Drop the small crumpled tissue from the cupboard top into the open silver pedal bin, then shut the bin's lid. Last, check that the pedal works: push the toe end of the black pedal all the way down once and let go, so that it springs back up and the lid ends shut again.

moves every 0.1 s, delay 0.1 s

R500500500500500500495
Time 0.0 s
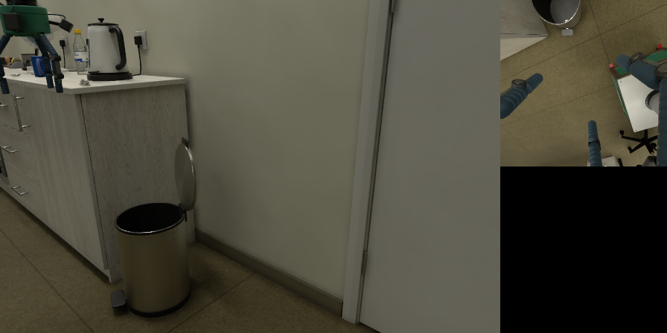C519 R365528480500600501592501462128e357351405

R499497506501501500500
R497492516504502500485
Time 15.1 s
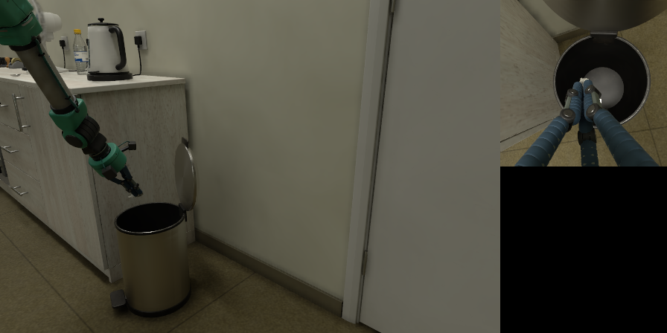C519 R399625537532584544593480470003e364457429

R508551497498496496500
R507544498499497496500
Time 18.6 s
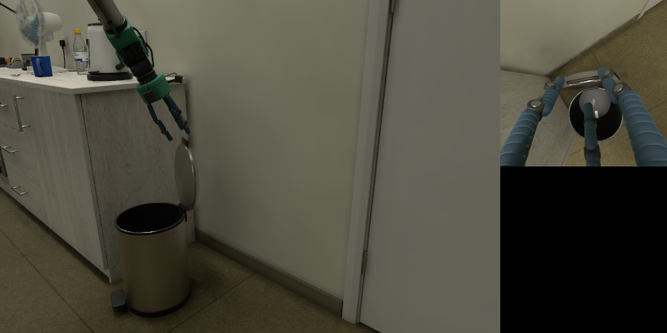C519 R437572554538590520580478444064e383419447

hold
hold
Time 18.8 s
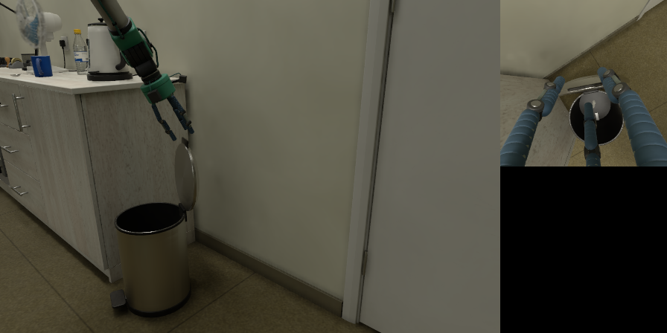C519 R440572555539590520580478444064e385421448

hold
hold
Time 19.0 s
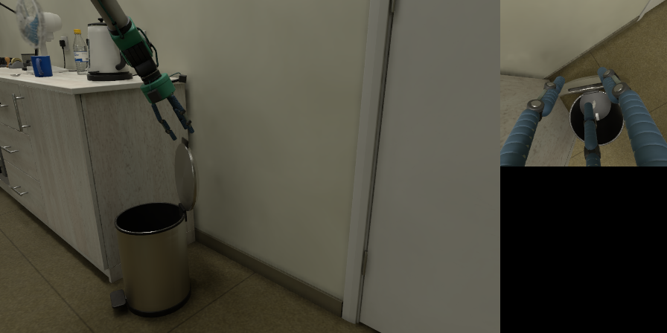C519 R439572555539590520580478444064e385421448

hold
R502508501
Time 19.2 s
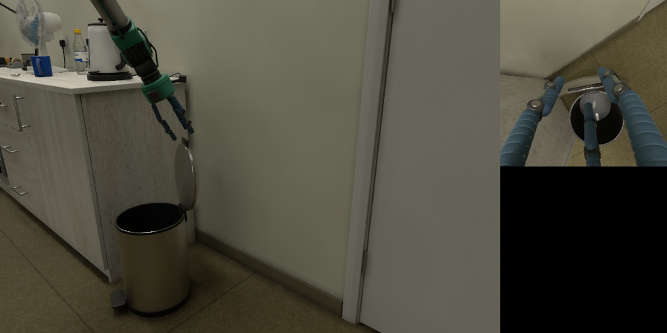C519 R439572555539590520580478444064e384421448

R503518502500501500500
R499525500
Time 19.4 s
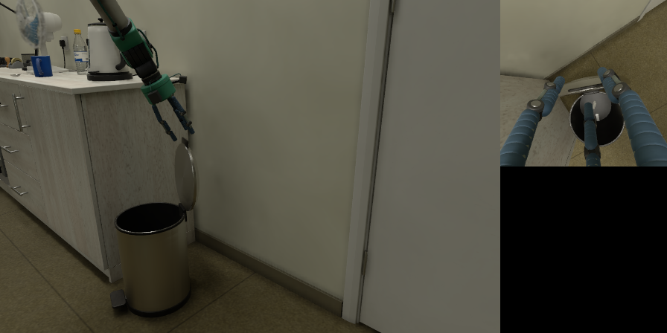C519 R440574555539590520580478444064e385422448

R492523497
R479515490501500499500
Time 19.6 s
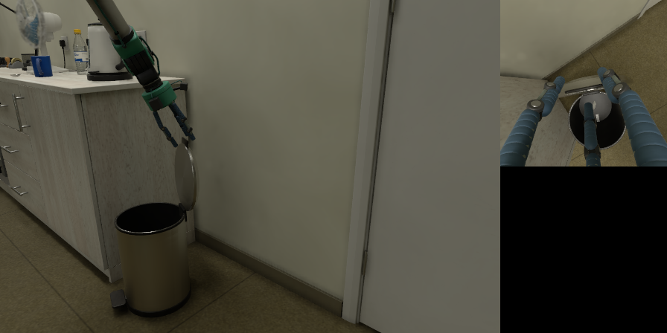C519 R439579555539590520579478443064e385427449

R468509484501500498500
R458506479502500498500
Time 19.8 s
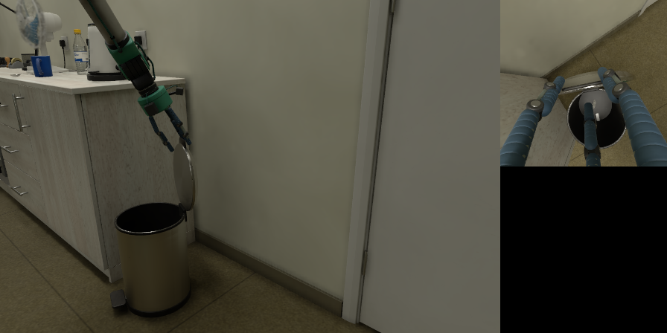C519 R435582553540589520579478443065e383428449

R454509478502500498500
R452513476502500497500
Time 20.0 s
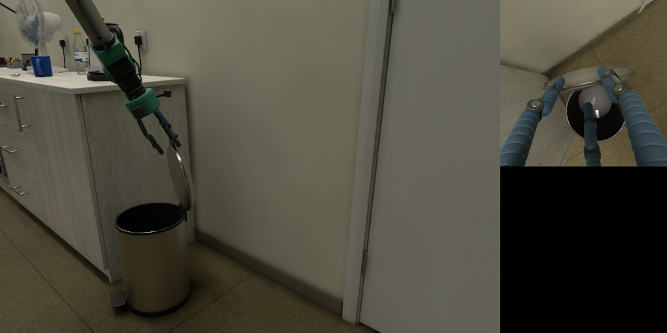C519 R426583548541588522579477443065e378425448

R452516477502500495500
R453522477502500494500
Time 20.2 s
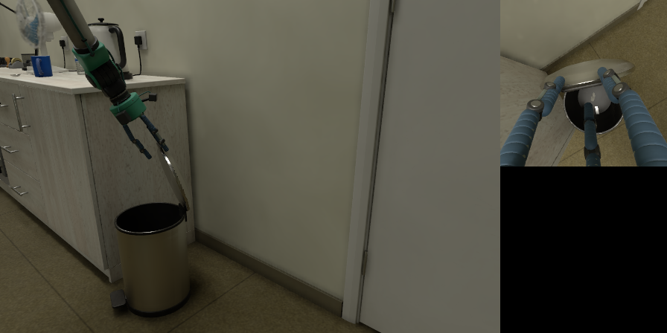C519 R416586543544587523578476442064e372424446

R455527478503500494508
R459532480504500493500
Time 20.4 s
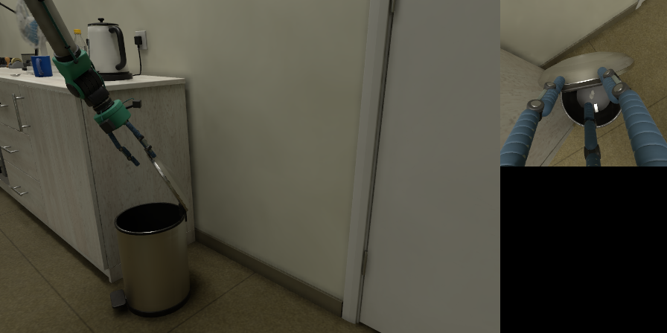C519 R406591539548584525577473442064e364426444

R462537481504500491516
R467542484505500490500
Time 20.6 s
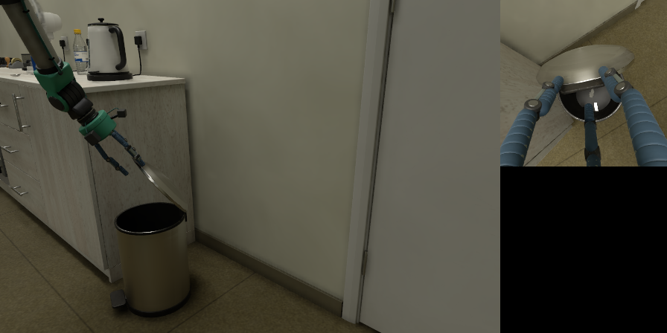C519 R400596535551582526576472441069e357431442

R471545486505500489503
R477546488505500490500
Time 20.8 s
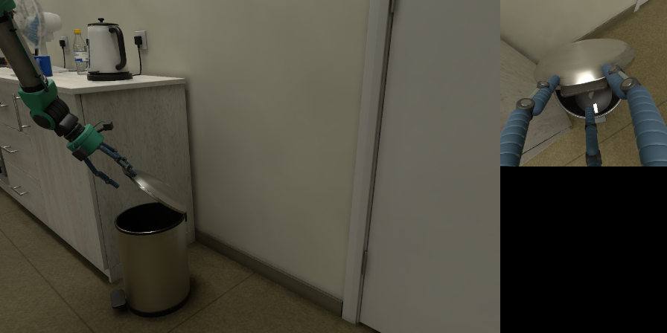C519 R391607531558576529573468440083e350441440

R481545491505500491500
R485540493505499493500
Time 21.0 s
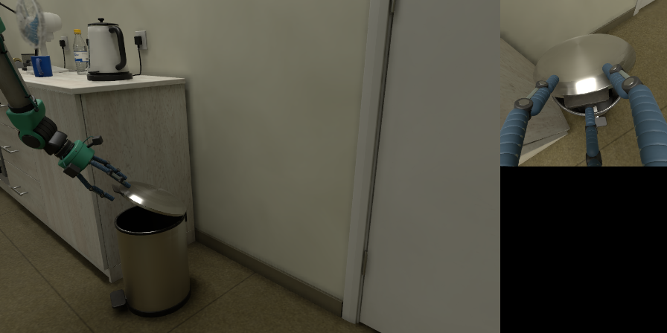C519 R387616529563571531570464438084e345453439

R488536495504499494500
R493528496502499496500
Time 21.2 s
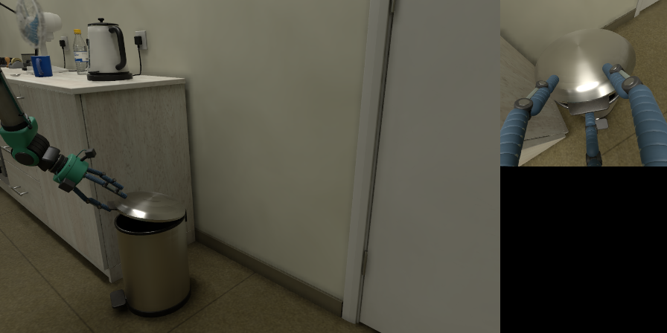C519 R384625527567566534569463438084e341464437

R496522498501500497500
R498516500502500498500e498526488
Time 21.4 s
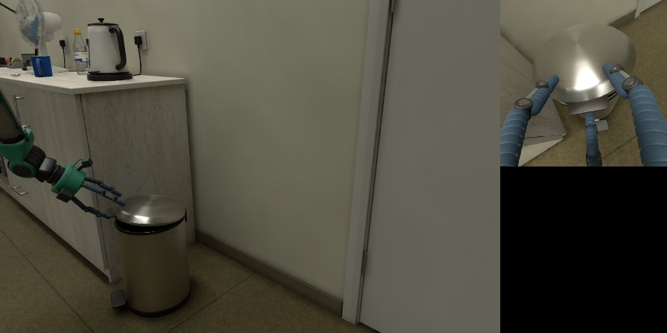C519 R383631526569564535568461437084e338472437

R498514499
R499512498
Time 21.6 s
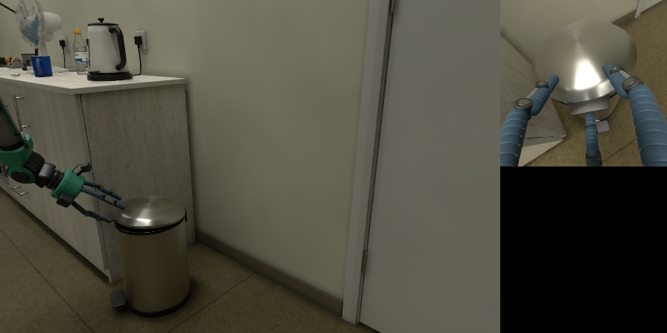C519 R382633527569563535567461437084e338477435

R499509501
R499509500500499499500
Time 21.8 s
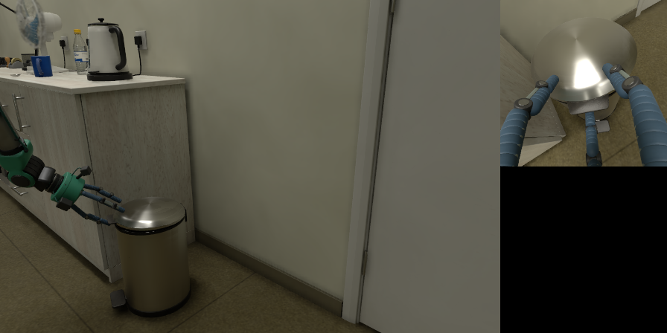C519 R382636526570563535567461437084e338480434

R499508500
R499508499
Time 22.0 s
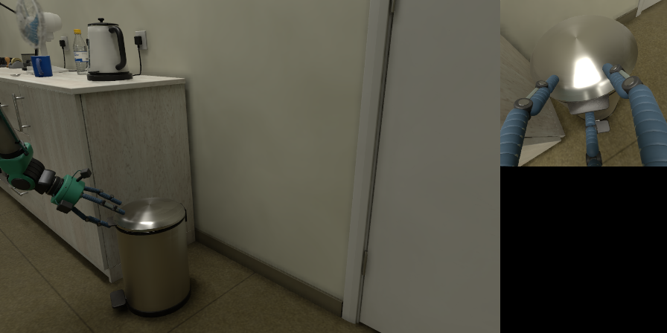C519 R382638526570562536567461437084e337483433

R499508499501500500500
hold
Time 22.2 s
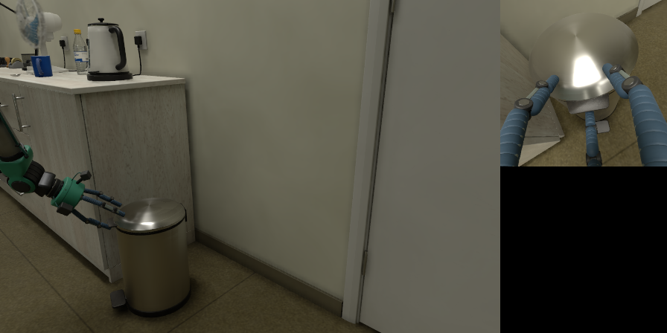C519 R381640526570562536567461437084e337485433

hold
hold
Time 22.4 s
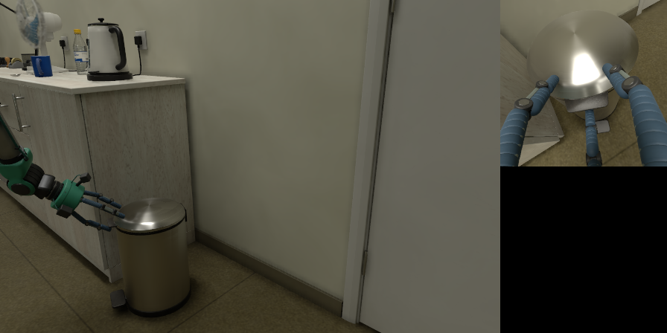C519 R381641526570561536567461437084e337486433

R500500500
hold
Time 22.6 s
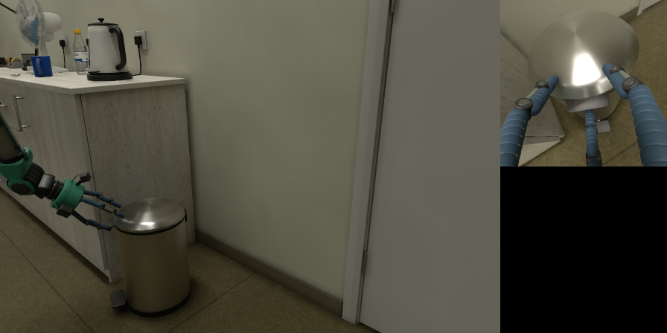C519 R381641526570562536567461437084e337486433

hold
R491500496
R481501491500500500497
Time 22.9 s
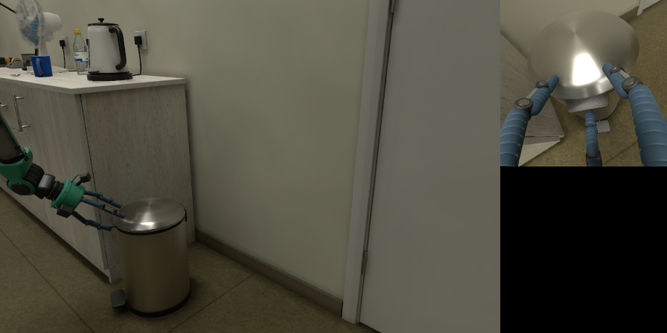C519 R381641526570562536567461437084e337486433

R470504485
R466511482500500502469
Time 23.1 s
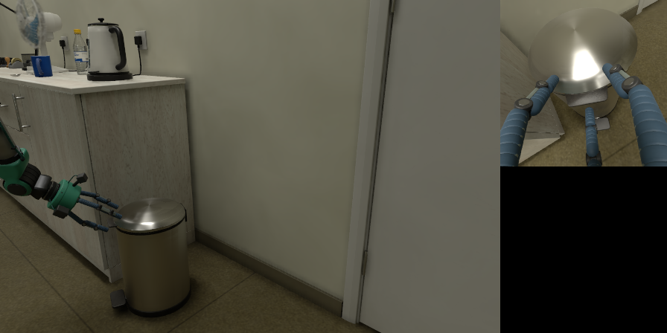C519 R378641524570562536567461437084e335486432

R473527485500499507500
R485542491500498512460
